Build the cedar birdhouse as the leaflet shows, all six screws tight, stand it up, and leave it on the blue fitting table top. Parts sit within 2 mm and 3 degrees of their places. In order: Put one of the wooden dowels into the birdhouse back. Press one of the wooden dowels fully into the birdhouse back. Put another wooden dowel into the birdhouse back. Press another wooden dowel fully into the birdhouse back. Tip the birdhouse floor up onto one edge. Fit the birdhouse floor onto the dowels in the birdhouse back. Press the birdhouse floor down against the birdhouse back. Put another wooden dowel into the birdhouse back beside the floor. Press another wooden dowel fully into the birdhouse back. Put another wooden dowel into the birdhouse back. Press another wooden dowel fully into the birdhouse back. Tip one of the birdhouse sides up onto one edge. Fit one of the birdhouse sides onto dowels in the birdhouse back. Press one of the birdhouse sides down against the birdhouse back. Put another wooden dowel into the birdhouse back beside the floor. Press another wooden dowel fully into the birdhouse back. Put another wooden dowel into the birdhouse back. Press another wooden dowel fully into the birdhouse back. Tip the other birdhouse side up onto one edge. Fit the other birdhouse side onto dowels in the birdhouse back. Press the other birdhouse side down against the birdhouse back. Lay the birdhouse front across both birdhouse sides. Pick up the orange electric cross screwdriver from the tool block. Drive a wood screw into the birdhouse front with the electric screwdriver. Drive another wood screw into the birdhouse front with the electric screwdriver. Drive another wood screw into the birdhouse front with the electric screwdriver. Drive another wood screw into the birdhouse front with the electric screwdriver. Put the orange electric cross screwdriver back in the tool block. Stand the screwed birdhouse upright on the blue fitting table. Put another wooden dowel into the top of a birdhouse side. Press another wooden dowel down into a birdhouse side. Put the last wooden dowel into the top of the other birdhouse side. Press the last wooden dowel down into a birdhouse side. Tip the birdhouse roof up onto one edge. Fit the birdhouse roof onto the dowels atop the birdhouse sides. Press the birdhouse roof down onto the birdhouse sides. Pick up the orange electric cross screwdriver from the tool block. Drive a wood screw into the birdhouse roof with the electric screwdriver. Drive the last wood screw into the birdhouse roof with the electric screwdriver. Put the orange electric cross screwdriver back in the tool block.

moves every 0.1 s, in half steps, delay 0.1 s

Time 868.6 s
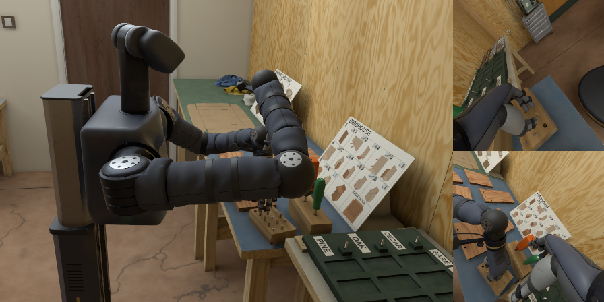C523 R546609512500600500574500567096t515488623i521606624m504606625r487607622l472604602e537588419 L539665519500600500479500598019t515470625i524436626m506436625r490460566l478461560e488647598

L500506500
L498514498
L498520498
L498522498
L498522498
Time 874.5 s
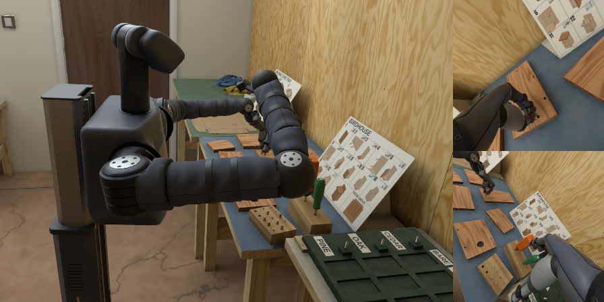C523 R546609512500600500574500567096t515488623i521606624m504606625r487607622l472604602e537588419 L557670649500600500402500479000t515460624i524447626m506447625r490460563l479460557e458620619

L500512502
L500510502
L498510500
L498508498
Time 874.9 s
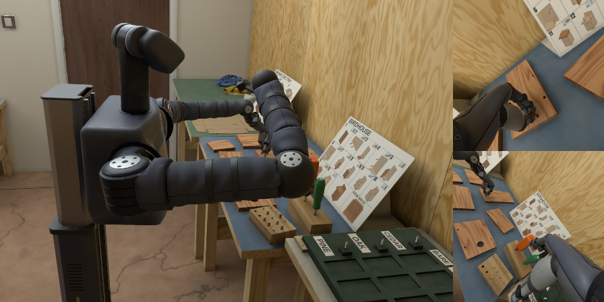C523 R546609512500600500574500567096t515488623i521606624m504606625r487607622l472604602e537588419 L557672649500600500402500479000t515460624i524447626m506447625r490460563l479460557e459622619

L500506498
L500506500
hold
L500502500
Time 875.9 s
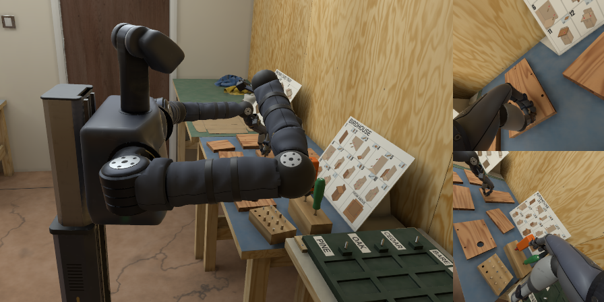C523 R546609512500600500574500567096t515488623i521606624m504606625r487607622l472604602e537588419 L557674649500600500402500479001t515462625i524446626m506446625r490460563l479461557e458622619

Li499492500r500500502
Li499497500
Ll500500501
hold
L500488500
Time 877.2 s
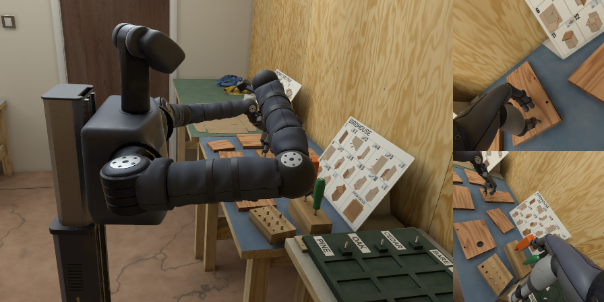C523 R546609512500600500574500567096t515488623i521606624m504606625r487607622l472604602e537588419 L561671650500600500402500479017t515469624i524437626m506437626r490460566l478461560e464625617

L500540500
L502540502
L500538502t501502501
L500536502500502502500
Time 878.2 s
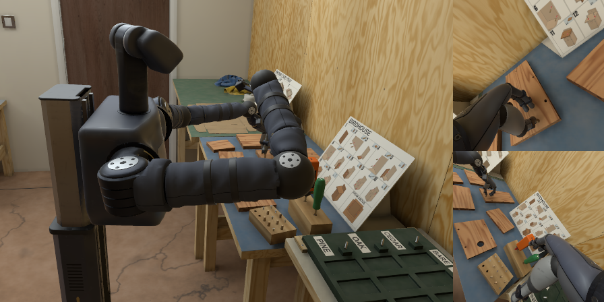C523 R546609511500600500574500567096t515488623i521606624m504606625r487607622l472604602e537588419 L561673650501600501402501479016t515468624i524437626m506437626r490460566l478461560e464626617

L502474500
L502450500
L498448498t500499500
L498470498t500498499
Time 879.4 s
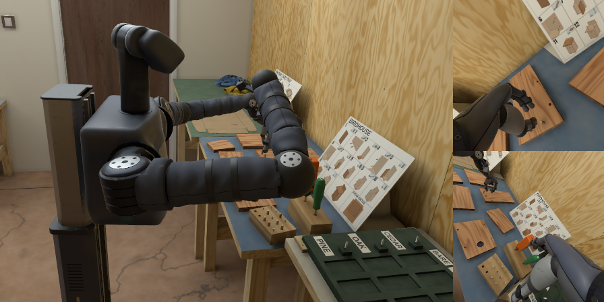C523 R546609512500600500574500567096t515488623i521606624m504606625r487607622l472604602e537588419 L561664650500600500402500479017t515470624i524437626m506437626r490460566l478461560e463622618

hold
Lt500499500i500499500
Lt515495500i501487501m500495502r500500501
Lt538478492i503460498m501472505r499500517l500500504
Lt548460477i503441487m500442498r496474548l497492529
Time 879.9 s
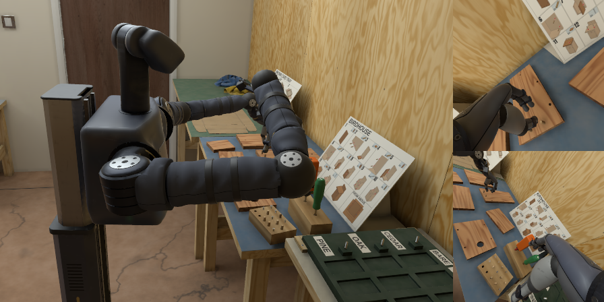C523 R546609512500600500574500567096t515488623i521606624m504606625r487607622l472604602e537588419 L561664650500600500402500479020t523467625i524430626m506434627r490460567l478461560e463622618

Lt536447462i502437472m499430484r493422546l487457544
Lt504445456i500463479m498442474r493402516l480425525
Lt490464471i499483487m498467478r496423484l482430499
Lt491485487i499494494m499491493r500475487l494462486
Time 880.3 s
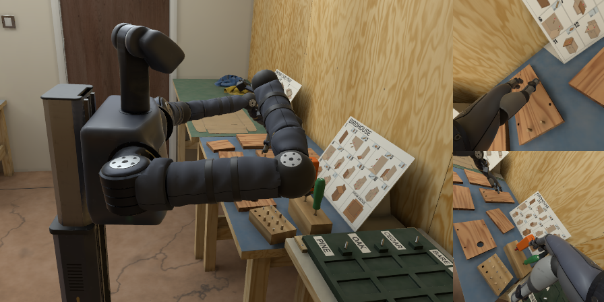C523 R546609512500600500574500567096t515488623i521606624m504606625r487607622l472604602e537588419 L561664650500600500402500479032t566406582i527363603m505356611r483376614l462405603e463622618

Lt497500501i496507507m499508507r500496497l500486489
Lt498514510i491536523m499549521r501520512l502502501
Lt489528513i491570527m500590500r504570509l507538514
Lt477540508i495574515m502589466r507593475l515573497
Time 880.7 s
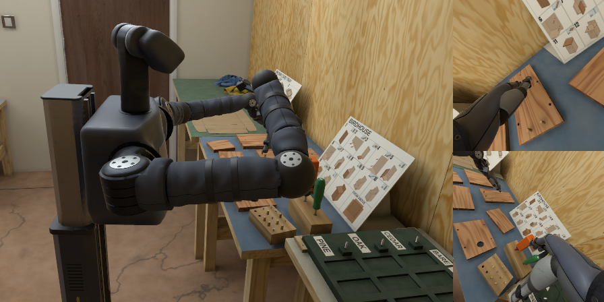C523 R546609512500600500574500567096t515488623i521606624m504606625r487607622l472604602e537588419 L561664650500600500402500479009t556406583i520382618m504382624r483374612l461385592e463622618

Lt469543496i500556501m502554449r506571451l515569468
Lt477529492i500525497r503528454l505539457
Lt486517493i500507498l504509472
Lt495504496i500503499m500500496r500500494l504500491
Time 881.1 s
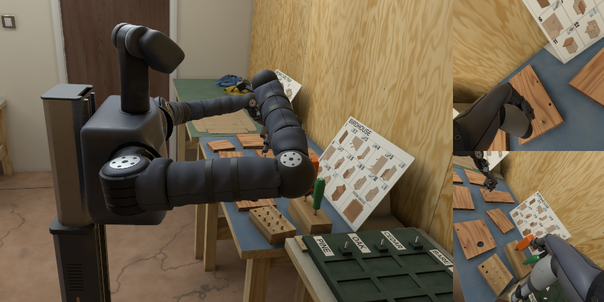C523 R546609512500600500574500567096t515488623i521606624m504606625r487607622l472604602e537588419 L561664650500600500402500479000t526452583i516447626m506456576r490460570l476462565e463622618

L496500500t498502499i501504499l502500497
L480504508502506502500t498502499
L462506515506512504500r500500499
L450508519506516504500i500501500
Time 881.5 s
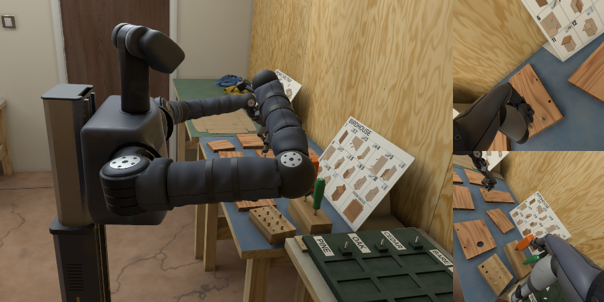C523 R546609512500600500574500567096t515488623i521606624m504606625r487607622l472604602e537588419 L558665651499600501402499482000t522456580i517451625m506456574r490460567l478461559e462622618

L446508519506518504500e458446513
L446510519506520504500e468410515
Re500500498 L454508515506518504500e486374510
L458506515506514504500e502384502
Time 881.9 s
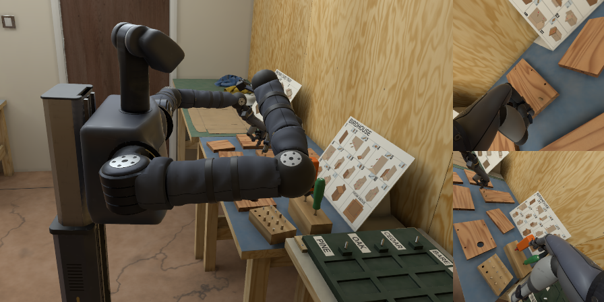C523 R546609512500600500574500567096t515488623i521606624m504606625r487607622l472604602e537588419 L547667655497600506400497496000t521456580i517452624m506456574r490460566l478461559e453609621

L458504517506512504500e498424496
L458506517504514504500e494460496
L441512523506518506500
L423516530510524508500
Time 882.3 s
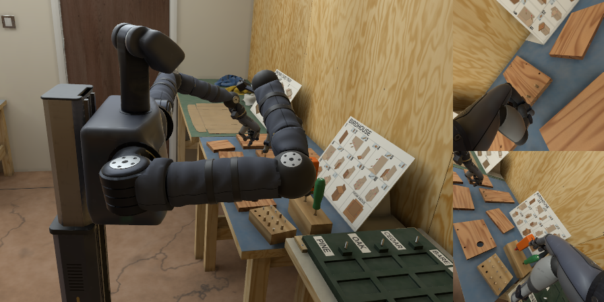C523 R546609512500600500574500567096t515488623i521606624m504606625r487607622l472604602e537588419 L538669659494599511400493506000t521456580i517452624m506456574r490460566l478461559e453591621

L415514532510528508500
L415514530510528508500
L425514528510524508500
L441512523508518506500
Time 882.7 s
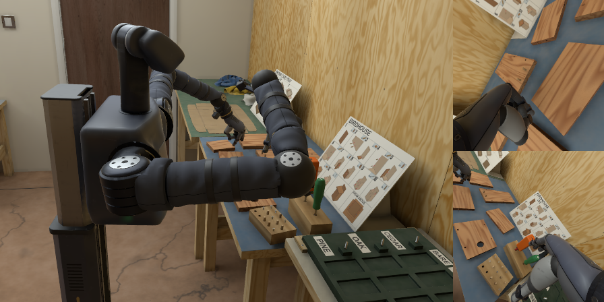C523 R546609512500600500574500567096t515488623i521606624m504606625r487607622l472604602e537588419 L520672666492598520404487524000t521456580i517452624m506456574r490460566l478461559e448586620

L468506513504510504500
L488502504
hold
hold
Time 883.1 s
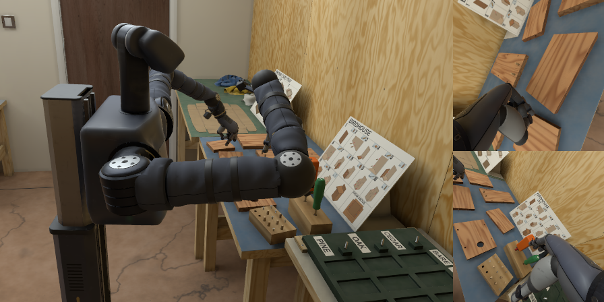C523 R546609512500600500574500567096t515488623i521606624m504606625r487607622l472604602e537588419 L514673669491597523406484529000t521456580i517452624m506456574r490460566l478461559e446585620

L500500498
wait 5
L502500500
hold
L500500500
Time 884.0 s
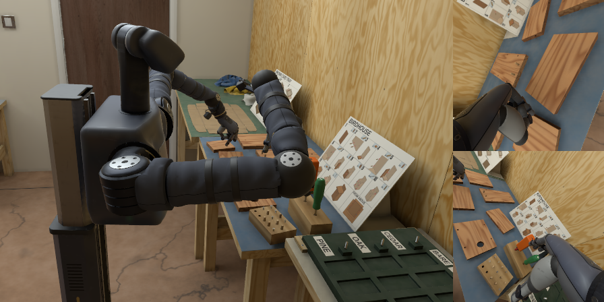C523 R546609512500600500574500567096t515488623i521606624m504606625r487607622l472604602e537588419 L514673669491597523406484529000t521456580i517452624m506456574r490460566l478461559e446585620

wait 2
L500514500500502500500
L498528500
L498536502
L498532506
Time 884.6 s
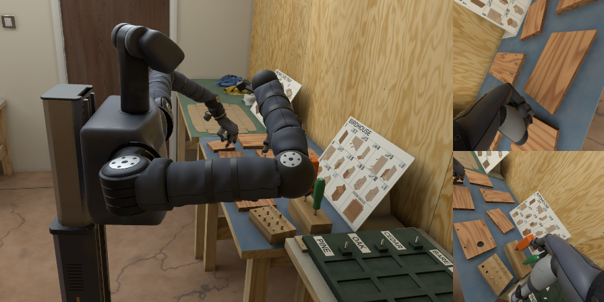C523 R546609512500600500574500567096t515488623i521606624m504606625r487607622l472604602e537588419 L514676669491597523406484530000t521456580i517452624m506456574r490460566l478461559e446587620

L494522514
L491510522
L491500522
L494496516
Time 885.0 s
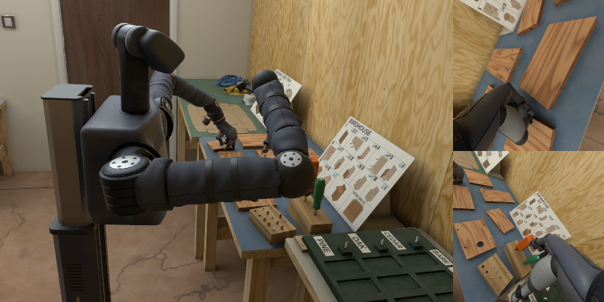C523 R546609512500600500574500567096t515488623i521606624m504606625r487607622l472604602e537588419 L513681671491597523406484530000t521456580i517452624m506456574r490460566l478461559e448592621

L498480504
L502462496502500500500
L502452492
L500456494
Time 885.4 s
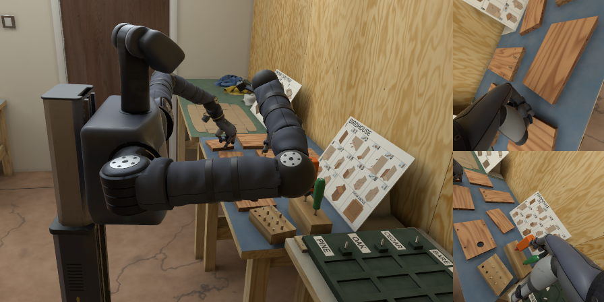C523 R546609512500600500574500567096t515488623i521606624m504606625r487607622l472604602e537588419 L512677673491597524406484530000t521456580i517452625m506456574r490460566l478461559e447590621

L500472496
hold
hold
hold
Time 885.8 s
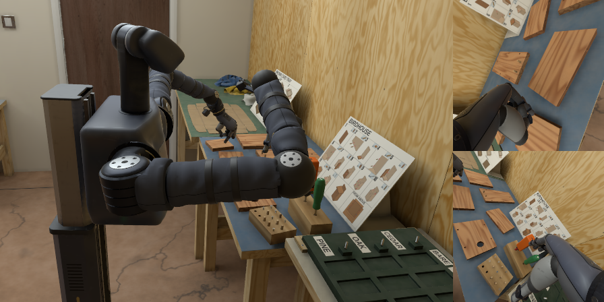C523 R546609512500600500574500567096t515488623i521606624m504606625r487607622l472604602e537588419 L512671672491597524406484530000t521456580i517452625m506456574r490460566l478461559e445586620

hold
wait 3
B500500504
B500500512
B500500521
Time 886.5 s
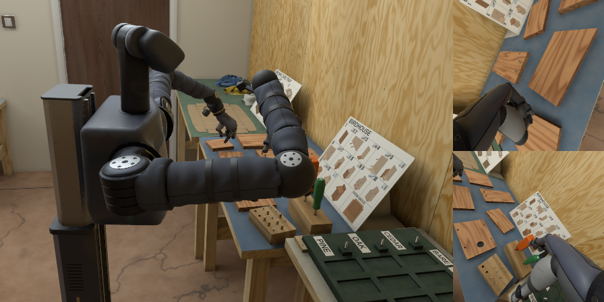C523 R546609512500600500574500568096t515488623i521606624m504606625r487607622l472604602e537588420 L512671672491597524406484530000t521456580i517452625m506456574r490460566l478461559e445587620

L498500502 B500500530
R498500502 L496500502 B500500538
L496500502 B500500545
B500500552
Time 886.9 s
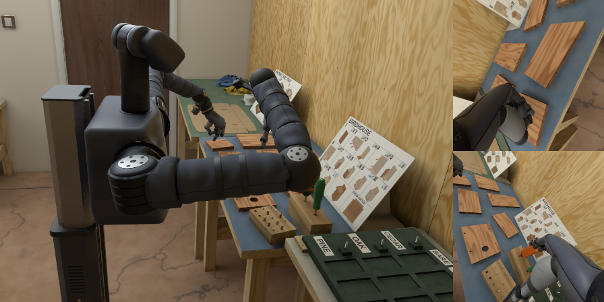C523 R543609521500600500568500573096t515488623i521606624m504606625r487607622l472604602e542588428 L496671678489597523404484522000t521456580i517452625m506456574r490460566l478461559e434586620

B500500558
R498500502 B500500565
L498500500 B500500570
B500500575
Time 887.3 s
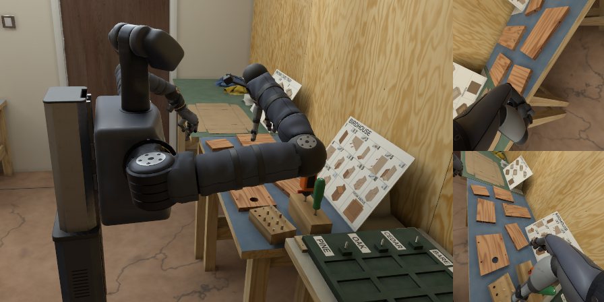C523 R535609538500600500555500584096t515488623i521606624m504606625r487607622l472604602e550588447 L462671685485597521402484506000t521456580i517452625m506456574r490460566l478461559e411586618

B500500578
L498498500 B500500581
B500500583
R500498500 B500500585
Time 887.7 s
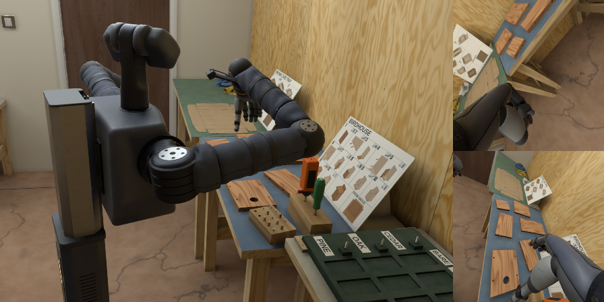C523 R520609560500600500534500594096t515488623i521606624m504606625r487607622l472604602e555588474 L415671686481597517403484483000t521456580i517452625m506456574r490460566l478461559e380586608

B500500585
B500500585
B500500583
B500500581
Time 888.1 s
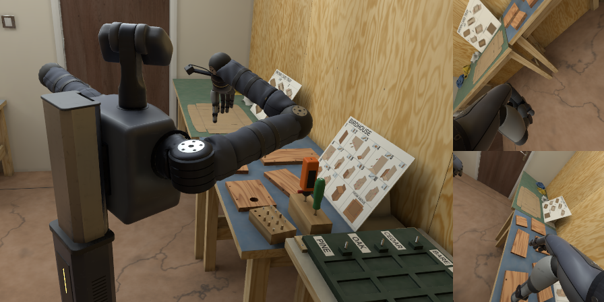C523 R498609578500600500510500600096t515488623i521606624m504606625r487607622l472604602e553588503 L365671674477597512410484460000t521456580i517452625m506456574r490460566l478461559e351586591

B500500577
B500500573
B500500568
R502500498 B500500563
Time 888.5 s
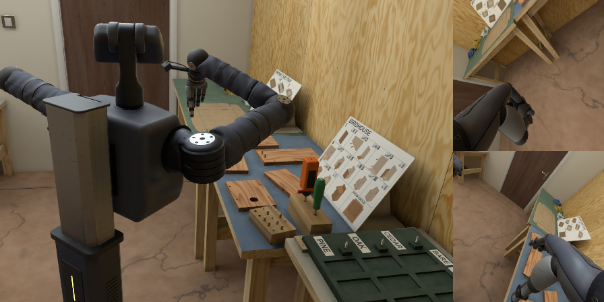C523 R474609590500600500487500599096t515488623i521606624m504606625r487607622l472604602e545588529 L323671653475597506422484440000t521456580i517452625m506456574r490460566l478461559e328586568

B500500557
L502498500 B500500550
B500500542
L504500500 B500500534
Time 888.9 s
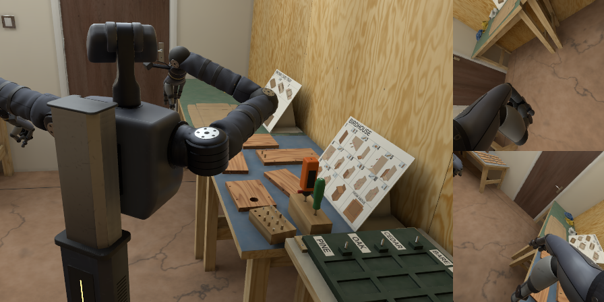C523 R455609594500600500470500595096t515488623i521606624m504606625r487607622l472604602e535588547 L295671631475597502433484427000t521456580i517452625m506456574r490460566l478461559e315586548

R504500500 B500500526
L502500502 B500500518
L504498504 B500500509
L504498502 B503500502
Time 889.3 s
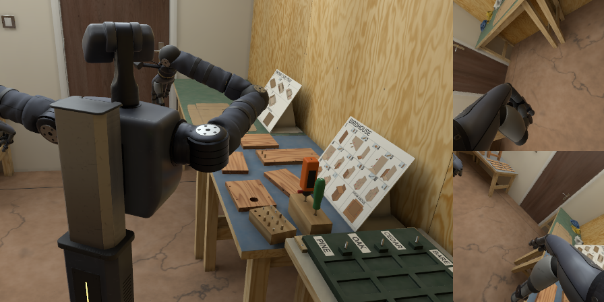C523 R446609596500600500462500593096t515488623i521606624m504606625r487607622l472604602e530588555 L283671619474597500439484422000t521456580i517452625m506456574r490460566l478461559e310587538

B512500499
B524500499
R504502506 B537500500
R504504508 B547500500
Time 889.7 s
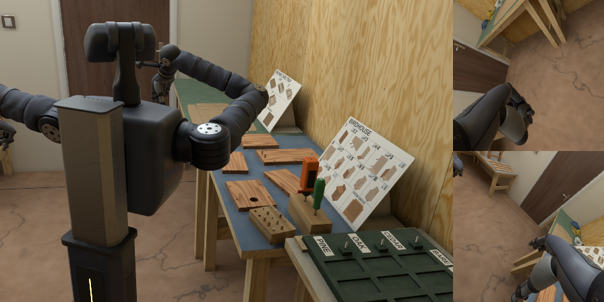C523 R447608599501600500462500592096t515488623i521606624m504606625r487607622l472604602e531588560 L285671622474597500440484422000t521456580i517452625m506456574r490460566l478461559e311587542

B555500500
B561500500
L500500500 B566500500
B567500500
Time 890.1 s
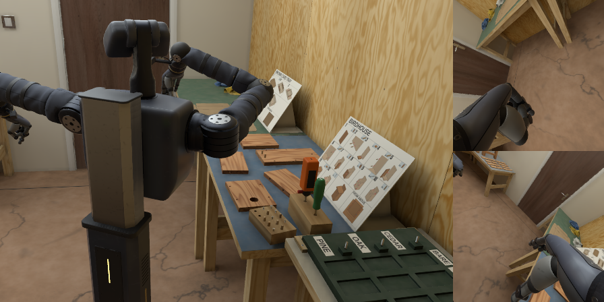C523 R454609621500600500462500592096t515488623i521606624m504606625r487607622l472604602e538588582 L291671644474597500440484422000t521456580i517452625m506456574r490460566l478461559e318587564

B566500500
B562500500
B556500500
B547500500
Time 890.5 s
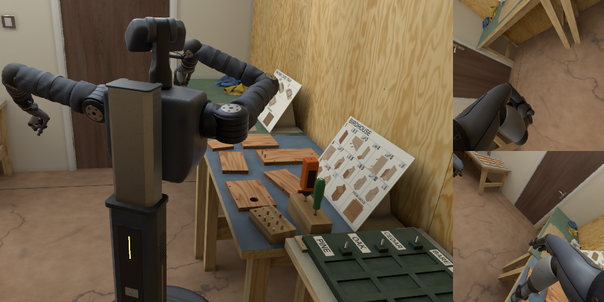C523 R463609649500600500462500592096t515488623i521606624m504606625r487607622l472604602e546588608 L300671671474597499440484422000t521456580i517452625m506456574r490460566l478461559e326587590

B537500500
B526500500
B514500500
hold
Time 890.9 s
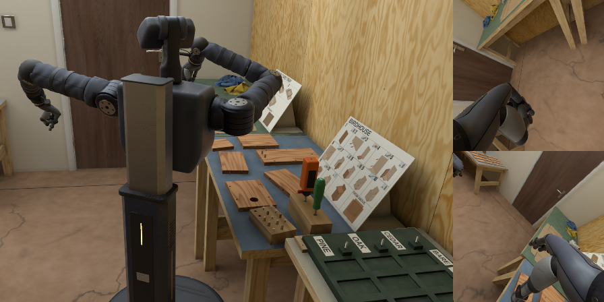C523 R468609665500600500462501592096t515488623i521606624m504606625r487607622l472604602e551588624 L305671687474597499440483422000t521456580i517452625m506456574r490460566l478461559e331587606

hold
hold
hold
hold
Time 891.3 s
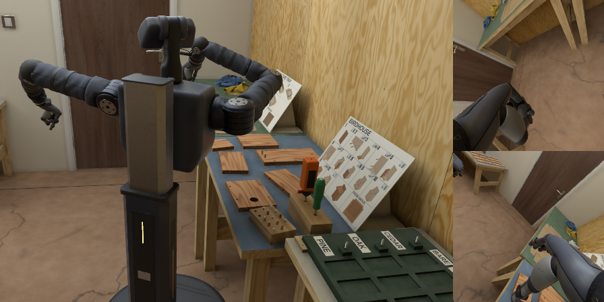C523 R468609664500600500462500592096t515488623i521606624m504606625r487607622l472604602e552588625 L305671687474597500440484422000t521456580i517452625m506456574r490460566l478461559e332587607

hold
hold
hold
Rt507504501i500503499m500501500
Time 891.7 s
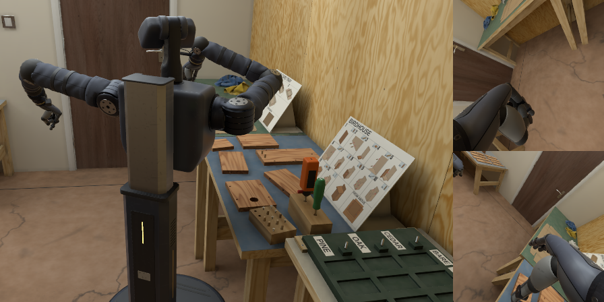C523 R468609665500600500462500592096t515488623i521606624m504606625r487607622l472604602e552588625 L305671688474597500440484422000t521456580i517452625m506456574r490460566l478461559e332587607

Rt537527501i501509496m500509499r500504499
Rt558557487i503525486m500526493r499513495l497504497
Rt550582467i505530479m500534486r496528485l494509493
Rt510588453i505530475m500530484r495531480l490516486
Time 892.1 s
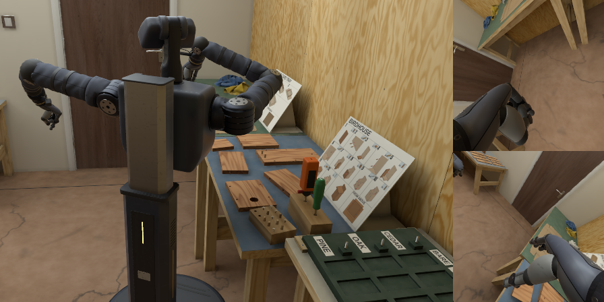C523 R468609665500600500462500592090t552512624i522615620m504618624r487612620l471605602e552588625 L305671688474597500440484422000t521456580i517452625m506456574r490460566l478461559e332587607

Rt486562464i503516485m501518487l491516485
Ri501505495m501510492l494508492
Rt488509496i499498502m500502498
Rt495494506i493473520m499475515r500491507l499499501
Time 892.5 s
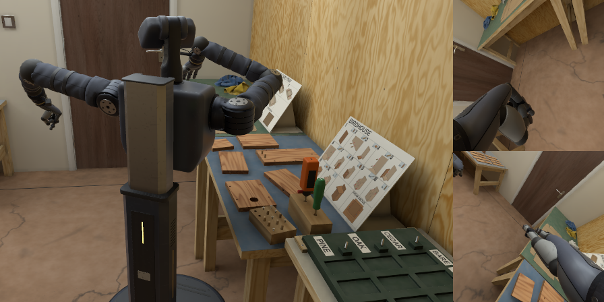C523 R468609665500600500462500592031t563599577i527642600m505649607r482642601l462619590e552588625 L305671688474597500440484422000t521456580i517452625m506456574r490460566l478461559e332587607

Rt492479512i490441528m499427516r503450521l502477512
Rt482465511i493421520m501402480r506409500l510438506
Rt470456500i497437506m503425453r507413461l515425477
Rt473464494i500466498m502467455r505450447l512449457
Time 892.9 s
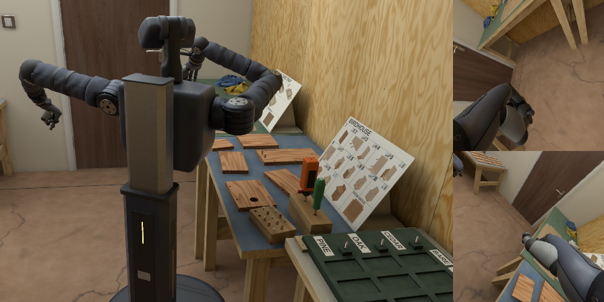C523 R468609665500600500462500592000t551582588i517587628m504576620r485590620l465590605e552588625 L305671688474597500440484422000t521456580i517452625m506456574r490460566l478461559e332587607

Ri501485497l508482466
Rt491490496i501492498m500499494
Rt497498498i501494498r500500496l501500495
R504506500500494500500t498499499 L514500500498500498500
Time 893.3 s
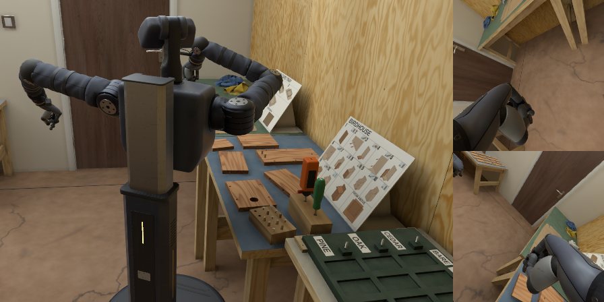C523 R468609665500600500462500592000t524546582i517550625m506544575r490540568l478538564e552588625 L305671688474597500440484422000t521456580i517452625m506456574r490460566l478461559e332587607

R508516500502486498500t499499499r500500499 L538500503494500494500
R516528500504478496500i499501500l500500499 L566498506488498488500
R522538501504470494500t499500499 L588498508484498484500
R526544501506464492500i500502501 L602498508482498482500
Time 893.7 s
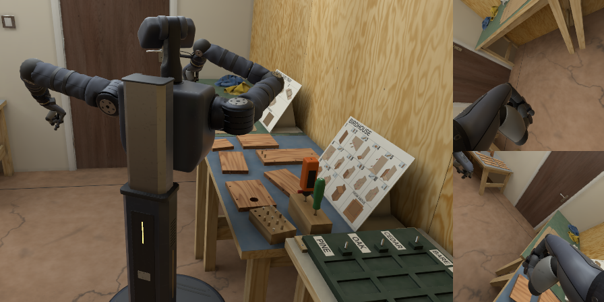C523 R469612665502600502453500588000t522544581i518546624m506544574r490540566l478539560e554591624 L313671688479598495439483422000t521456580i517452625m506456574r490460566l478461559e332586608

R526546499506462492500 L606500508482496482500
R524546499506462494500 L606500508482496482500
R524546501506462494500 L606500508482498482500
R526546501506462492500 L606500510482498482500
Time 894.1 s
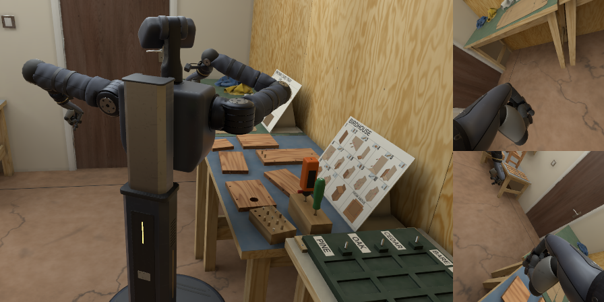C523 R475621665506600507431499573000t521544580i518548625m506544574r490540566l478539560e561599621 L335671690492598482439481423000t521456580i517452625m506456574r490460566l478461559e332588610

R526546501506462492500 L606500510484498486500
R524546501504462494500 L606502510486498488500
R526546501504462494500 L608500509488498492500
R528546501506462492500 L608500511488498492500
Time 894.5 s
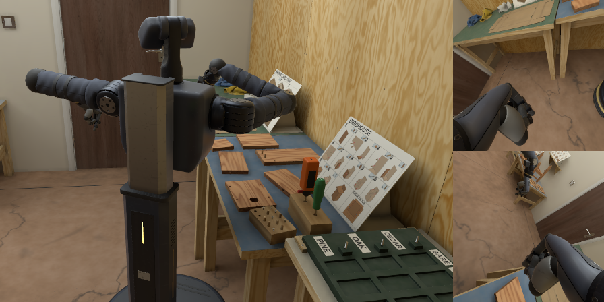C523 R480631666509599513414501551000t521544580i518548625m506544574r490540566l478539560e567607617 L358671692503596471438479425000t521456580i517452625m506456574r490460566l478461559e333598614

R526546499506462492500 L608500511488500494500e521598529
R526546501506462492500 L608500511488500494500e531594537
R526546501506462494500 L608500511488498494500
R526546501506462494500 L608500511490498494500
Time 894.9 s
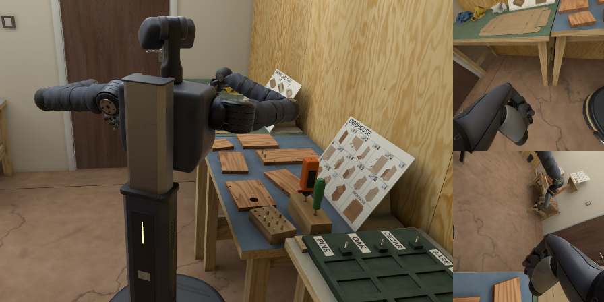C523 R486641666509597520403504525000t521544580i518548625m506544574r490540566l478539560e570613613 L381671694508593463437476426000t521456580i517452625m506456574r490460566l478461559e337617620

R526546499506460492500 L608502509492500496500
R526544501506460492500 L608502509494498496500
R526544501506462492500 L608500509
R528546501506462492500e506512490 L608500509498496498500
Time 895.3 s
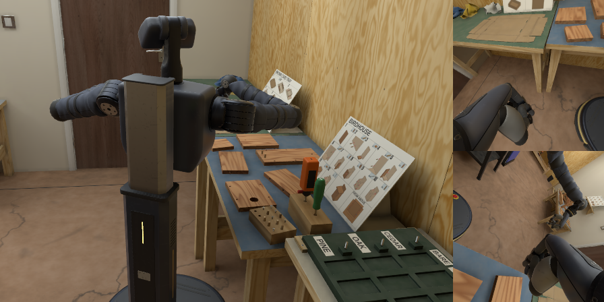C523 R491651666507596527400509496000t521544580i518548625m506544574r490540566l478539560e572619610 L405671696512590457437473427000t521456580i517452625m506456574r490460566l478461559e346630630

R528546499506462492500 L610500509
R526546501504462492500 L610500509500496500500
R526546501504462492500 L608500507500496500500
R526546501506462494500 L608500507500496498500
